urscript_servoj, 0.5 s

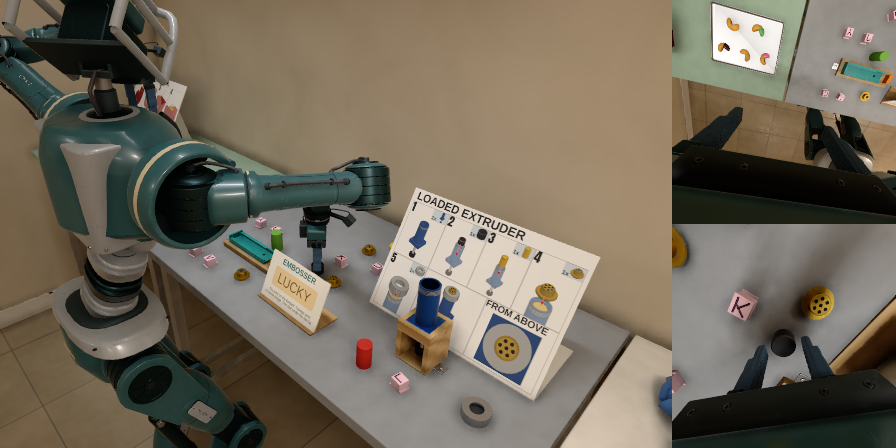R joints 87 28 -114 98 -96 66 -63, 436 -109 838, 0 0 -100, -71 -70 0, 47. L joints 35 118 -6 125 127 -101 28, 252 382 1181, 0 0 -100, 0 -100 0, 110. Torso joints 419. Base. Camera -285 -893 1546, 62 62 -49, 71 -70 1
servoj([1.5206, 0.4973, -1.9827, 1.7091, -1.6791, 1.1503, -1.1056]) # right
rq_move(145) # right
servoj([0.6062, 2.0520, -0.1107, 2.1734, 2.2113, -1.7550, 0.4884]) # left
rq_move(0) # left
set_torso([0.419])
set_base([0.000, 0.000, 0.0000])

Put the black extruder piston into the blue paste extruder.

servoj([1.4944, 0.4864, -1.9914, 1.6843, -1.6976, 1.1304, -1.1085]) # right
